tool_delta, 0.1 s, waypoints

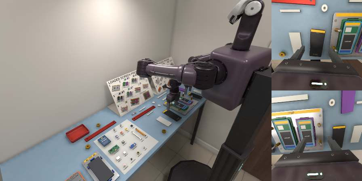R 467 684 1123, 0 100 0, 70 0 72, 76. L 275 684 902, 0 100 1, 76 0 64, 84. Base. Camera 774, -1 51 86, 100 1 0

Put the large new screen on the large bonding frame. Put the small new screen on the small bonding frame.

R484567499500500500500 L500500500500500499500 B500500500
